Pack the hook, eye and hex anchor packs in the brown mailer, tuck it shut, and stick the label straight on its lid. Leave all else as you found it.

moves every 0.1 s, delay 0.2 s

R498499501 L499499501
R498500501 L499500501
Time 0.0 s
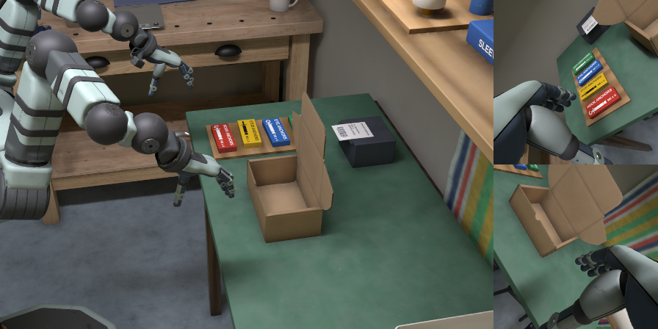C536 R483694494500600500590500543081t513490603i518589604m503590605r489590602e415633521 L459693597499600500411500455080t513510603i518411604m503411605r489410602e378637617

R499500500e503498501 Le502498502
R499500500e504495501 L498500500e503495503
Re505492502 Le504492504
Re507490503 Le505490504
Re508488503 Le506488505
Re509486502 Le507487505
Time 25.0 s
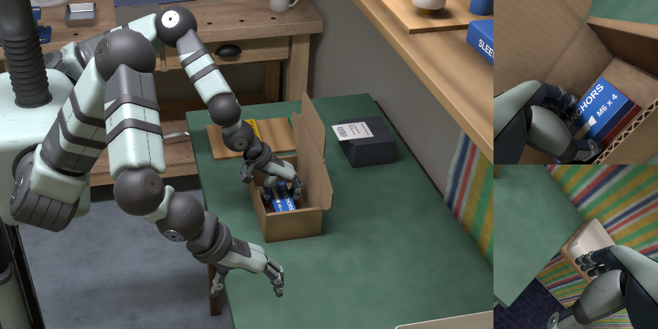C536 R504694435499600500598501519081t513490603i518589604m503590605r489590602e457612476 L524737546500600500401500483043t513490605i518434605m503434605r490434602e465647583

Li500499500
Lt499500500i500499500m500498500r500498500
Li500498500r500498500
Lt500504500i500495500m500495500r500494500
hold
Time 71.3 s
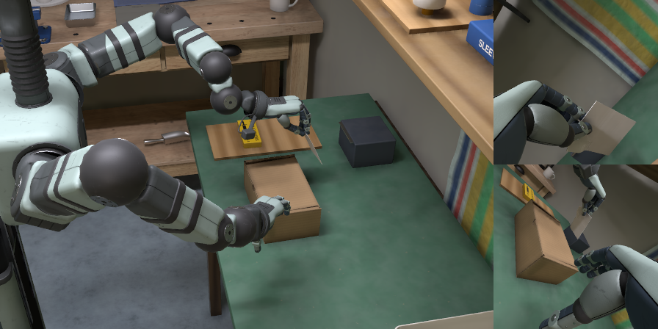C536 R514715494515594531543466584080t513493604i518586605m503585605r490586602e459629427 L534702559550586511416552482000t513466604i518457605m503459606r489462602e462653600

L487499480499498501500e499477467
L493499491499499501500e499489483
Le500498495
L499500502
hold
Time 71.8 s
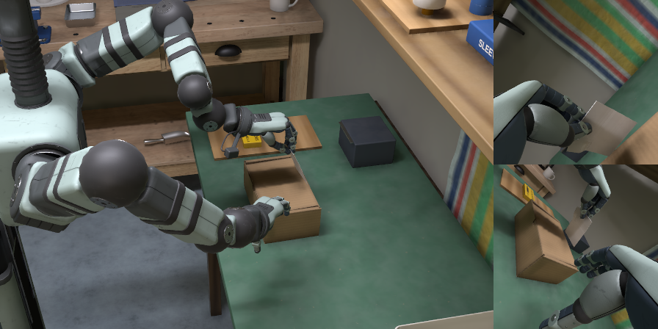C536 R514715494515594531543465584080t513493604i518586605m503585605r490586602e459629428 L528702546549586512416550480000t513466604i518457605m503459606r489462602e463643586

hold
hold
L497500500502502500500
L496501500503505500500e496494503
L496502501504508501500e493489505
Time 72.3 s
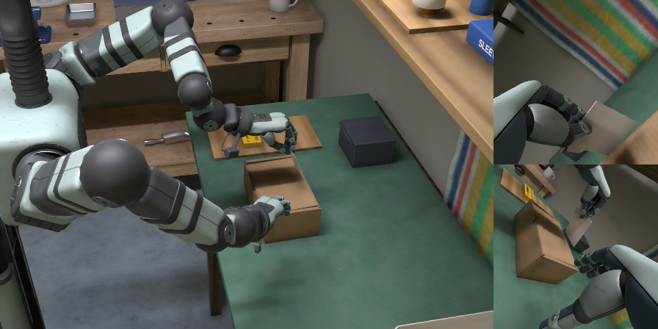C536 R514715494515594531543465584080t513493604i518586605m503585605r490586602e459629427 L528702546549587512416550481000t513466604i518457605m503459606r489462602e463643586

L496503501505508501500e493488505
L493508500504505501500e496491497
L490514498e499494489
L486516497500501500500e500494483
L482515497m501506497e499493479
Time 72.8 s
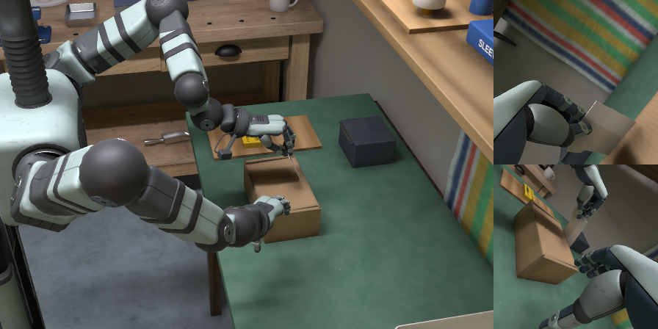C536 R514715494515594531543466584080t513493604i518586605m503585605r490586602e459629427 L526705546549586513413550494000t513466604i518457605m503459606r489462602e460638585

L482515498m501505497e499495477
L484516498e500497476
L487515499e499498476
L490514499e499499477
L492513499m500505498e500501480
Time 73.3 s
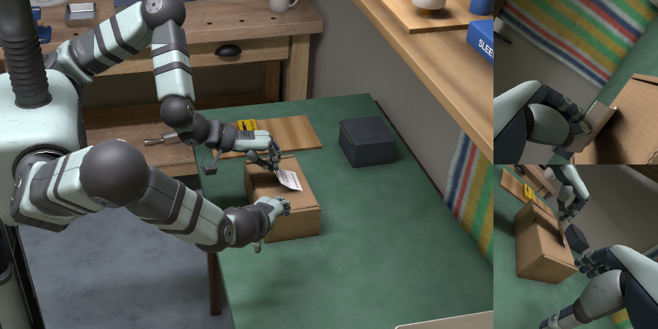C536 R514715494515594531543465584080t513493604i518586605m503585605r490586602e459629427 L518714544549586512414550494000t513467604i518458605m504459605r489462602e459635572

L493511499e501503485
L495507500e501503492
hold
hold
hold
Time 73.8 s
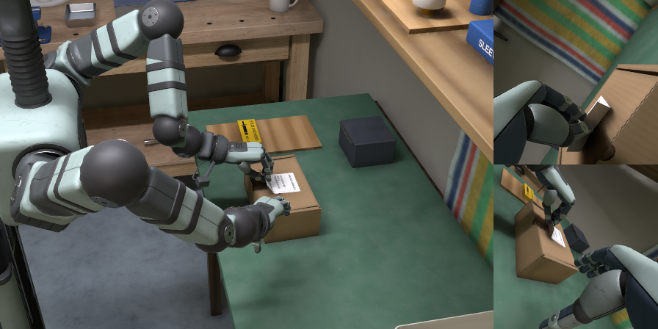C536 R514715494515594531543465584080t513493604i518586605m503585605r490586602e459629428 L515719543549586512414550494000t513467604i518458605m503459606r489462602e459636565

hold
hold
L498499501
hold
L498500501
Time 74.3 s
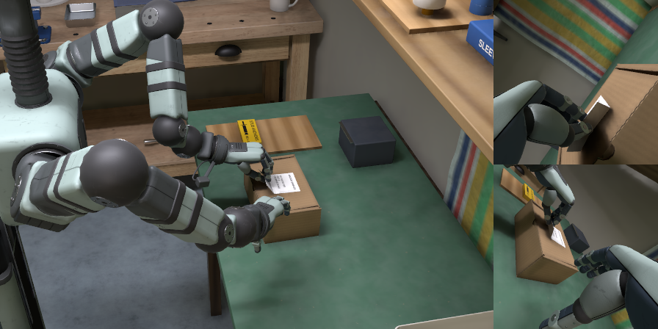C536 R514715494515594531543465584080t513493604i518586605m503585605r490586602e459629427 L515719543549586512414550494000t513467604i518458605m503459606r489462602e459636565

hold
hold
L500498504498498508500t500490496i499506497m501504498
L502498505497497516500t500496499i500502499m500501499
L503498504496497519500t500501500i500499500m500499500
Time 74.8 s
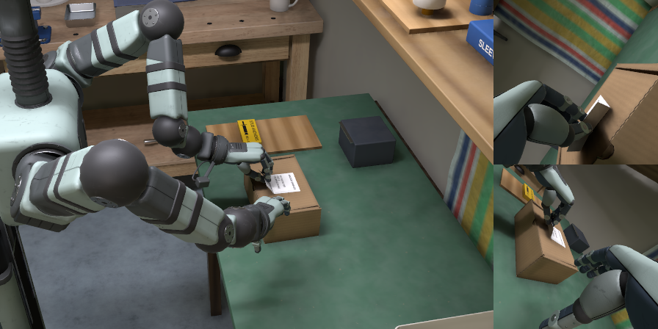C536 R514715494515594531543465584080t513493604i518586605m503585605r490586602e459629427 L515719544545588512412546493000t513467604i518458605m503459606r489462602e459635568

L504499503496497519500r500499500
L504499502495497519500t500501500i500499500m500499500r500499500
R499500501 L504500501495497518500t500501500i500498500m500499500r500498500
R501501508 L505501501495497518500t500503500i500496500m500497500r500497500
R503503518 L505502502495497518500t500508500i500493500m500492500r500495499
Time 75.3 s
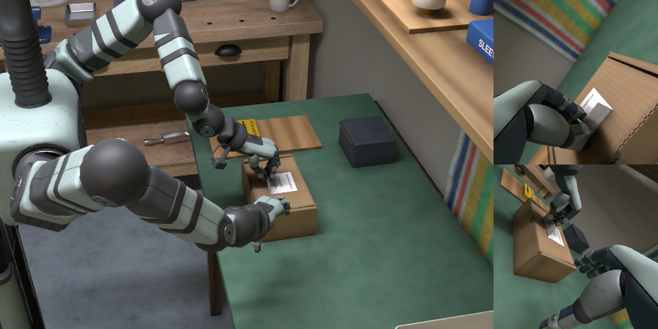C536 R514715494515594531543465584080t513493604i518586605m503585605r490586602e459629428 L517720545511599506402512484000t513468604i518456605m503457606r489461603e457633581

R506507530 L504503502495497518500t500513500i500490501m500489500r499487500
R508510538 L504505502495497519500t500518499i500488500m500487499r500485501
R509511540 L504506502495497519500t500520499i500488500m500488499r500485500
R508512537 L503505502495498517500t500520498i500488500m500488500r501486500
R504516524 L499501501497499510500t500519498i500488500m500488500r501485499
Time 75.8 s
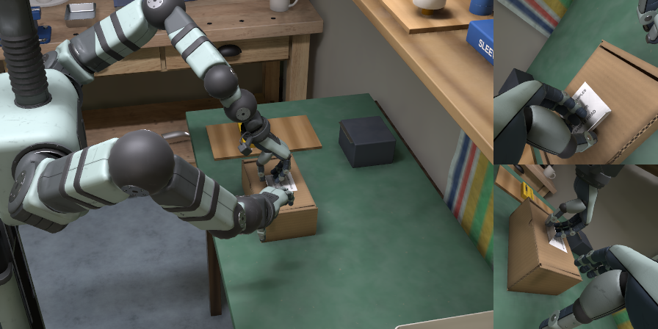C536 R518720509515594531543466584080t513493604i518586605m503585605r490586602e470632439 L518722545477597496405476479029t513485604i518443605m503443605r489445603e460637582

R500518511 L495500500t500521497i500481501m501486501r501486500
R499516503 L493501500500499501500t501517497i499477500m501483501r500489500
R500512501500501500500 L495501500t500500501i499479499m501484500r500494500
R500507501 L496502501t500490503i499482499m500487500
L497503502t499490503i500485499m500490500
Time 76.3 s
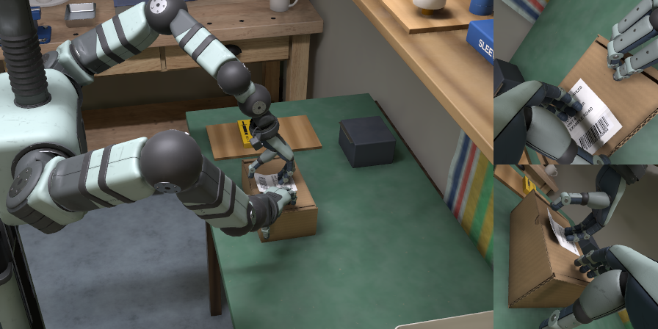C536 R519728516515594531543466583080t513493604i518586605m503585605r490586602e477638445 L517721545468595492408468479066t513508601i517430605m504428604r490427602e461638581

L497503502t500492502i500486499m500492501
L497504502i501487499
L498504502m500496501
Li501490498
Lm499499501
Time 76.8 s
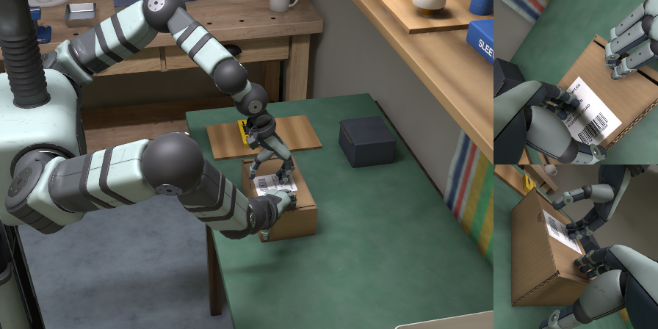C536 R519728516516594531543465583080t513493604i518586605m503586605r490586602e478638445 L516720544469595493408468479060t513496605i517424606m504422605r490426602e460637582

Li501491498m499500501
R500501501 Li501493499m499500501
R500502501 L498503502i501494500m499500502
R500503501 L496502502i501495500m499501501
L490502500i501497500
L484502499i500500499m500502500
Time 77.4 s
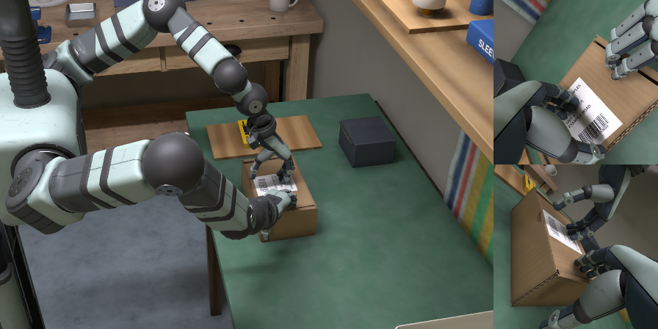C536 R519728516516594531543465583080t513493604i518586605m504586605r490586602e478638445 L516720544469595493408468479061t513495605i518420605m503423606r490426602e460637582

Rm499499501 L479503498i500505501m500502500e498499507
R499503500 L477503497i499507501m500502499e498499507
L479502497i499507501m500502499e498498505
L484502498i499508501e499499502
L499501501i500506501
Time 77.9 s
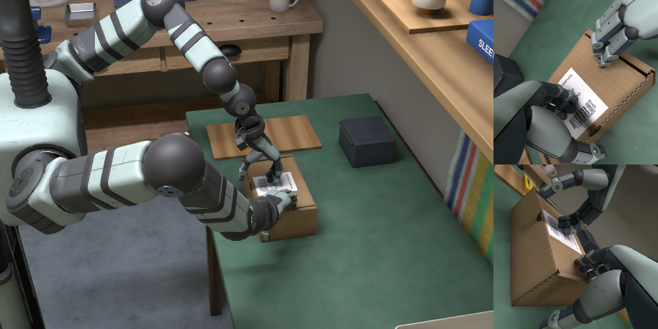C536 R519729516516593532543465583080t513493604i518586605m504587605r490586602e478639444 L508720543469595493408468479060t513495605i518420605m503426606r490426602e458635585

Rm499498502 L516500505i500505500
Ri500499501 L528500507i500502500
Rm499497502 L533498508i500499500
Ri500499500m499497501 L532494508i500498500
L528489507
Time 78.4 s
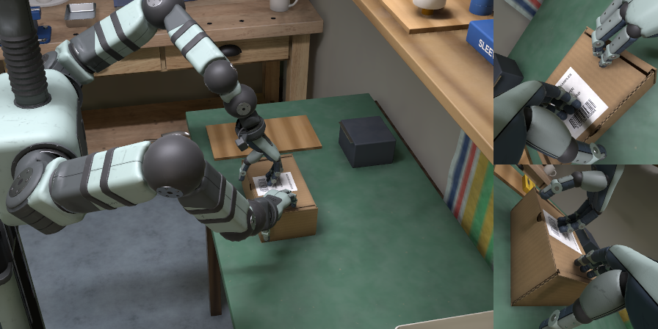C536 R519729516516593532543464583081t513493604i518586605m503587606r490586602e478639444 L514720544468594493408467479055t513495605i518429605m503427605r490426602e460638582

Rm499496501 L518483505
Ri500502499m499496500 L507480503
L501486501
hold
Ri500503498
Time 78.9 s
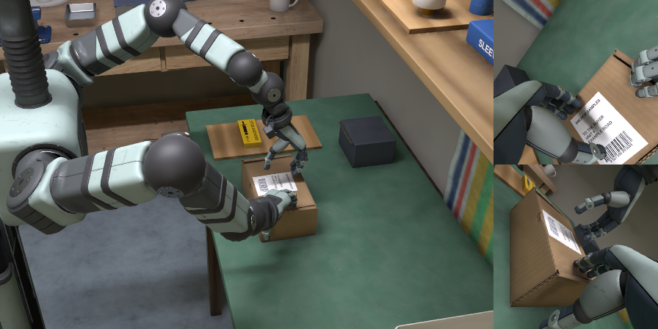C536 R519728516516593532543464583079t513494604i518584606m503587606r490586602e478639444 L524713546468594493408467479056t513495605i518427605m503427605r490426602e460637577

Ri500503498
Ri500503498m500496501
Ri500503498
Ri501504497m500495501
Ri501505497 L500500501
Ri501505497
Ri500501500
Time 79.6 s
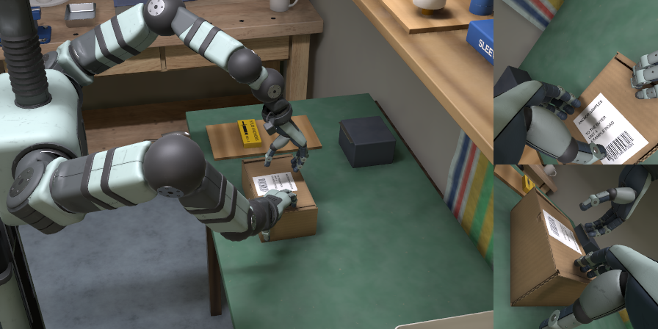C536 R519729516516593532543464583081t513494604i518587604m503587605r490586602e478639444 L524713546468594493408467479056t513495605i518427605m503427605r490426602e460637577

Ri500498502m500494501
Ri499496502
L495501499
L487504495
Rm500493501 L478507491
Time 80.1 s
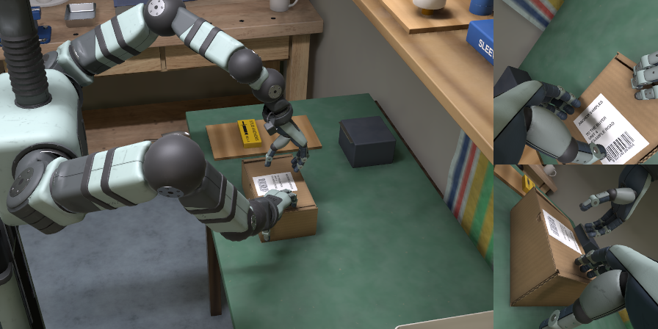C536 R519729516516593532543464583080t513494604i518586605m504587605r490586602e478639444 L524713546468594493408467479056t513495605i518427605m503427605r490426602e460637577

L471510487
L471512488
Rm499493501 L477513492
L482511495
R499503500 L484508497e502504505
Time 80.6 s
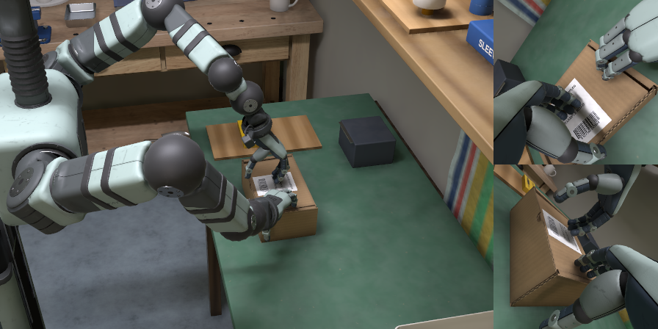C536 R519729516516593532543464583080t513494604i517586605m504587605r490586602e478639444 L511719540468595493408468479056t513495605i518427605m503427605r490426602e459635581

L484504497
Rm500492501 L484501497
L487498498
L493493499
L498489500
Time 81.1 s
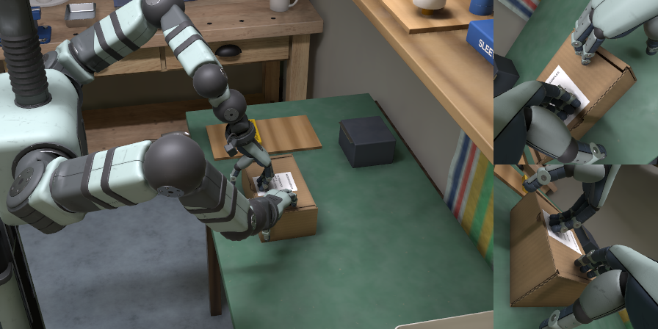C536 R519729516516593532543464583080t513494604i517586605m503586605r490586602e478639444 L504720538468595493408468479056t513495605i518427605m503427605r490426602e459635583

L499488501
L500491501
L500495501
hold
hold
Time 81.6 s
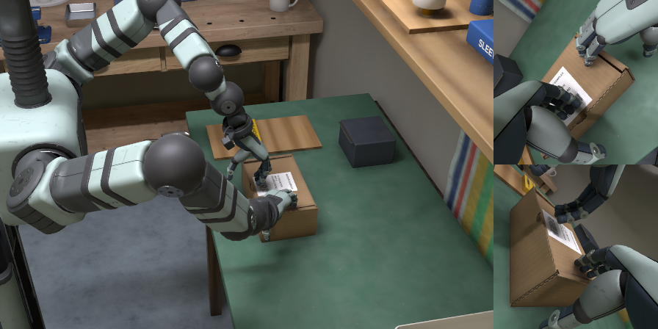C536 R519729516516593532543464583080t513494604i517586605m504586605r490586602e478639444 L503716538468594493408467479056t513495605i518427605m503427605r490426602e457632583

hold
R499498500m499492501 L500498509500501498500t500504500i500496500m500496500r500496500
R498493499 L500496519499502496500t500507500i500492500m500492500r500492500
R498485499 L501493531498503493500t500510499i500491500m500489500r500490500
R498479496m501500500 L501491540498504491500t500511499i500489499m500488500r500489500
R497478488m501505500 L501489545497504490500t500509499i500492499m500491500
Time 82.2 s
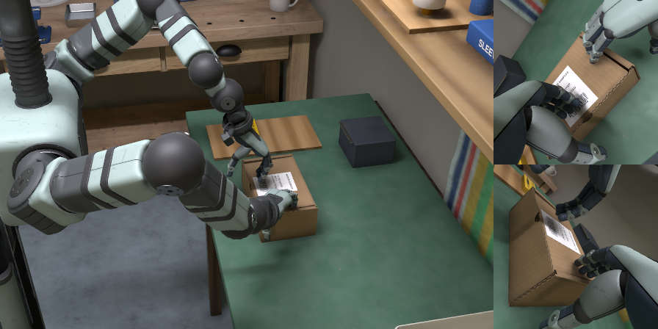C536 R519727515515594531543466583077t513494604i517586605m503579606r490586602e476636444 L504715543472596492406471481066t513500605i518421606m503421605r490421602e454631591

R497480478m501507499 L502488547497504490500t500506499i500494499r500494500e477504549
R497483473 L503489547497505490500e475508549
R498485472 L503490547498505490500e472511546
R498487476 L503490545498504490500
R498489480 L502491542498504491500
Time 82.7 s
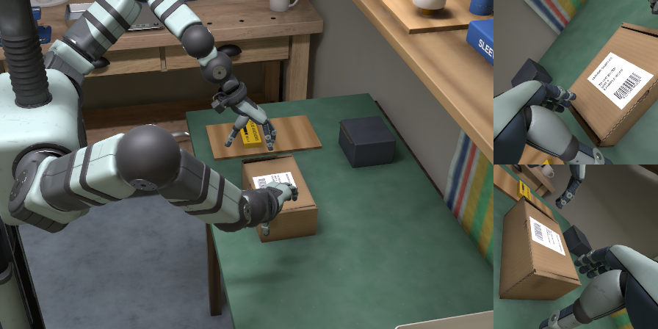C536 R519717506515594531543466583079t513494604i517586605m504585605r490586602e466630435 L506710568489599489401488490080t513511603i518411604m503411605r489410602e440633617

R498491486 L502492532498503493500
R498494490 L501495522499502496500
R499497494 L500497511499501498500
hold
hold
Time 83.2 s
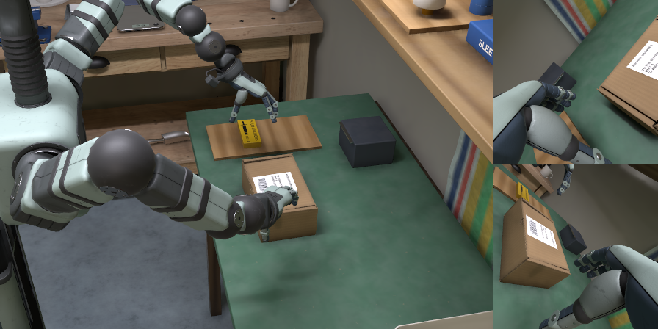C536 R518712497515594531543466583080t513494604i517586605m504586605r490586602e461628431 L508706585500599486400500496080t513511603i518410604m503411605r489410602e429638629

hold
hold
hold
L499499499
hold
hold
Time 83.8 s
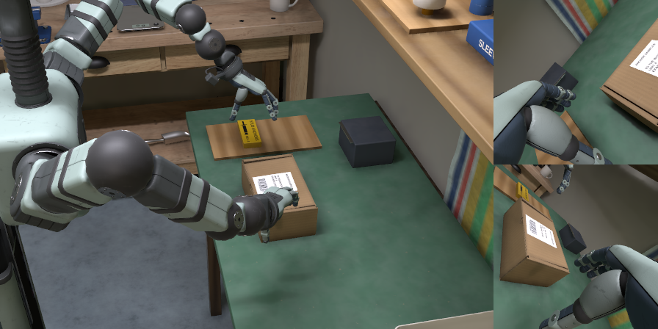C536 R518712497515594531543466583080t513494604i517586605m504586605r490586602e461628431 L508706585500599486400500496080t513511603i518410604m503411605r489410602e429638629

hold
hold
hold
hold
hold
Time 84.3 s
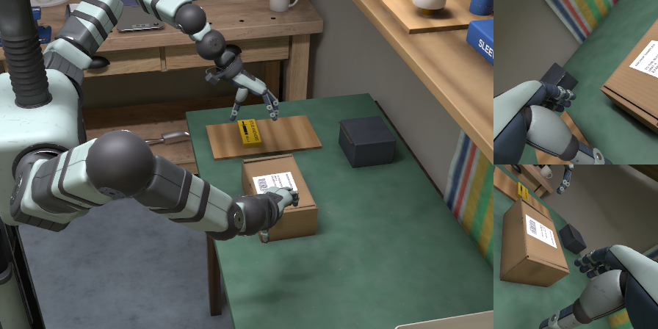C536 R518712497515594531543466583080t513494604i517586605m504586605r490586602e461628431 L508706585500599486400500496080t513511603i518410604m503411605r489410602e429638629

hold
hold
hold
hold
hold
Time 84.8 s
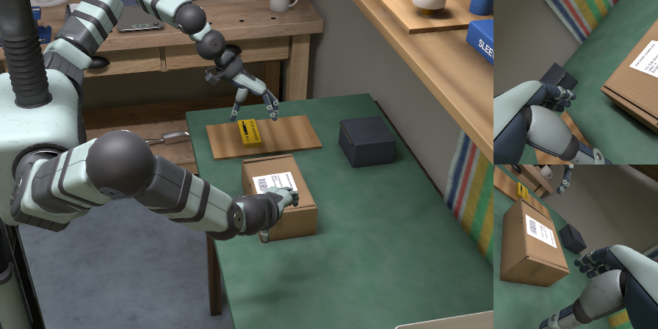C536 R518712497515594531543466583080t513494604i517586605m504586605r490586602e461628431 L508706585500599486400500496080t513511603i518410604m503411605r489410602e429638629

done
